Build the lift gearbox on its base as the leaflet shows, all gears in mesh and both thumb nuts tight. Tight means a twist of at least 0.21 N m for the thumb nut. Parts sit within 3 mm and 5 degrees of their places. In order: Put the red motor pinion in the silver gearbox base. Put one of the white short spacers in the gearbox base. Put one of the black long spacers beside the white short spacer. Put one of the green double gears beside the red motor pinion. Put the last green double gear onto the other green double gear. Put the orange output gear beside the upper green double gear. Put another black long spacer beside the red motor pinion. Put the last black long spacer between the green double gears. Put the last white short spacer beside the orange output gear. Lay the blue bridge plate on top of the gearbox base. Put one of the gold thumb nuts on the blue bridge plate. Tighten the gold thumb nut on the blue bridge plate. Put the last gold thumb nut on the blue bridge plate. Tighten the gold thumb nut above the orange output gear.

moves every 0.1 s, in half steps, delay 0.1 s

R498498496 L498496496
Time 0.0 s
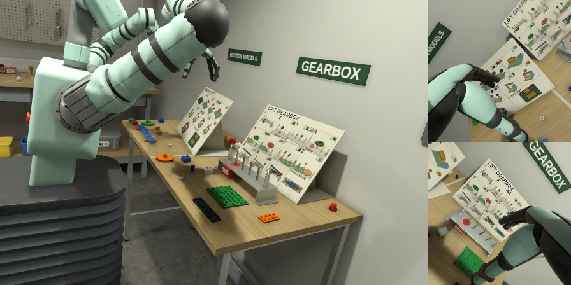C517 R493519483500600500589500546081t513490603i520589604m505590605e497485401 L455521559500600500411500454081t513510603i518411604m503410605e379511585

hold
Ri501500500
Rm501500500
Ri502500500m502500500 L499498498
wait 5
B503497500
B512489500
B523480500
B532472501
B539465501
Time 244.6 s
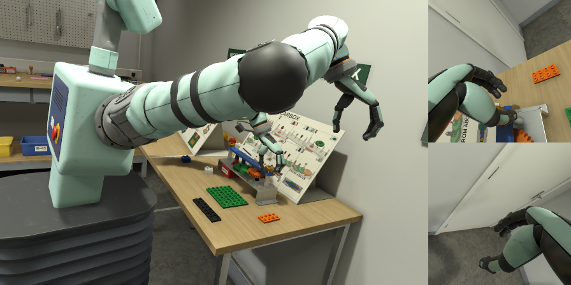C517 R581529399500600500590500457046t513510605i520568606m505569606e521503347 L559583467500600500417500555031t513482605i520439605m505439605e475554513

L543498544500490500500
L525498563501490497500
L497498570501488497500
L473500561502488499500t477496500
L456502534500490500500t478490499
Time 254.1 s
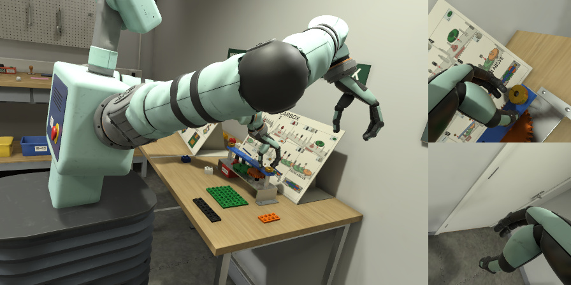C517 R581529399500600500590500457046t513510605i520568606m505569606e522503347 L558584479501600501405501469032t514484605i520439605m505439605e476542517

L488498442t499499500
L512496426
L530496442t501501500i501511500
L534496478i500509500m501509499
L508494540i500502500m501506499
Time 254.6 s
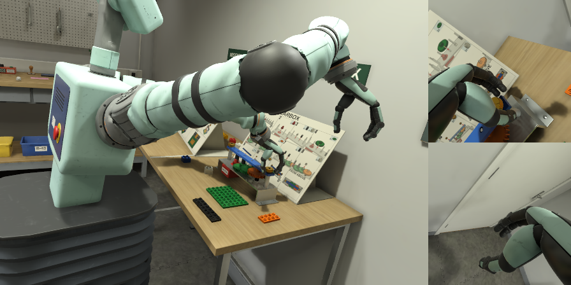C517 R581529399500600500590500457046t513510605i520568606m505569606e521503346 L561584467500600501405500469032t512482604i520439605m505436605e479541508

L477496579m500502500
L467498553i500498500
L470500503m500499500
L481498469
L494496454
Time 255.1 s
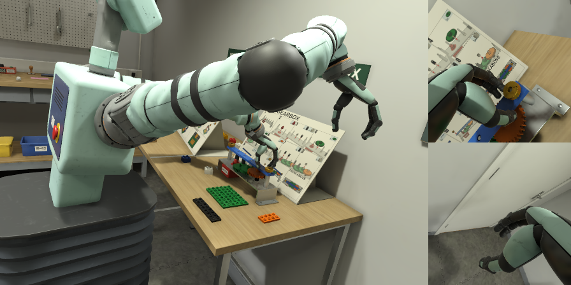C517 R581528400500600500590500457046t513510605i520568606m505569606e522503347 L557584476501600501405501469033t512483604i520435606m505439605e476543517

L501496451i501507499
L508496455i501511499
L516496473i500510499m501509499
L523494498i500503500m501511498
L509496520i500499500m500505499
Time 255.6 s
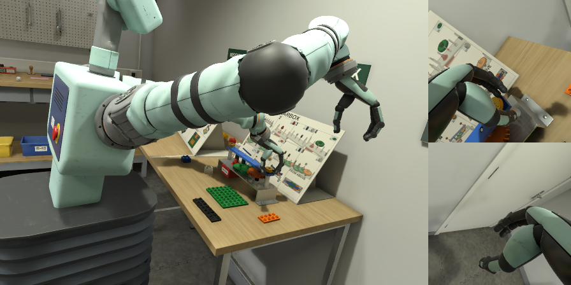C517 R581529398500600500590500457046t513510605i520568606m505569606e521503346 L561584468500600501405500469031t512483604i520441605m505438605e479542508

L491498533m500501500
L488498526i500498500m500498500
hold
Lm500499500
hold
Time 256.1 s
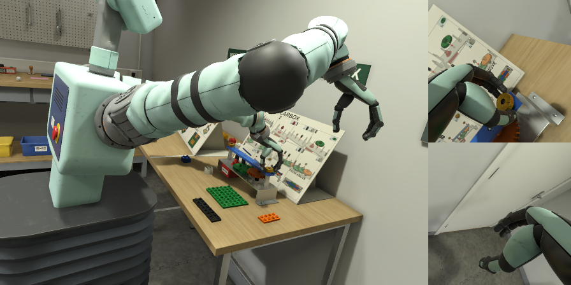C517 R581529399500600500590500457046t513510605i520568606m505569606e521503347 L560584473500600500405500469031t512483604i520440605m505439605e478543511

hold
hold
hold
L497496499
hold
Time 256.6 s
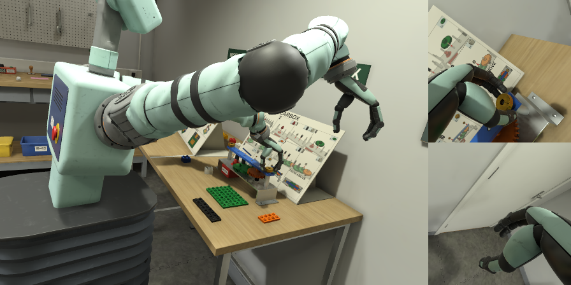C517 R581529399500600500590500457046t513510605i520568606m505569606e521503347 L560584473500600501405500469031t512483604i520440605m505439605e478543511

hold
hold
hold
L498498505t500495500i500504500m500505500
L500500509498500501500
L499500507t500495500i500504500
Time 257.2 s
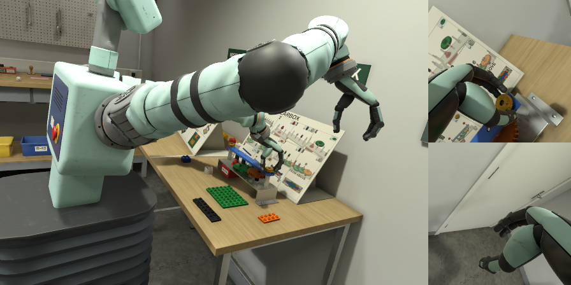C517 R581529399500600500590500457046t513510605i520568606m505569606e521503347 L561584473500600501405500469030t512482604i520440605m505440605e478543511

Lt500501500i500504500m500505500
Li500504500m500500501
Li500504500m500499500
Lt500499500i500501500m500501500
L496496502500502500500t501488498i499504499m500506498
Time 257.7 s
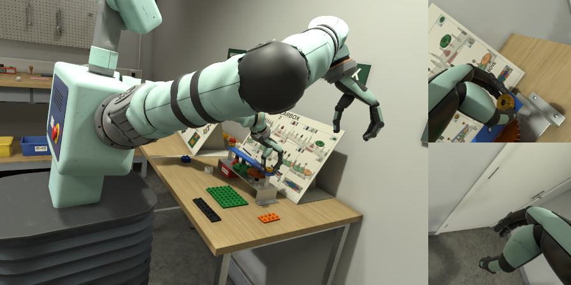C517 R581529399500600500590500457046t513510605i520568606m505569606e521503347 L561584473500600500405500469025t513482605i520446605m505443606e478543511

L496496502500512500500t502480494i499507497m499510496
L496496500500526500500t501486497i499505499m500506498e496500515
L496496502499532498500t501485496i499506498m500507497
L498496501499532498500t500483495i499508498m500508497
L498496501500530500500t499480494i499510497m500509497
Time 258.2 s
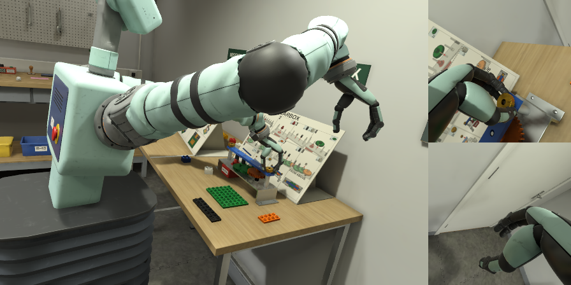C517 R581529399500600500590500457046t513510605i520568606m505569606e522503347 L561584473500600500401500488021t515479604i520446605m505446605e477543514

L498496501500532500500t498477492i498510496m500510496
L498496501500532500500t497475491i498512496m500510496
L496496502500532500500t497474490m500510495
L496496502500532500500t496474490
L496496502500532500500t495474491
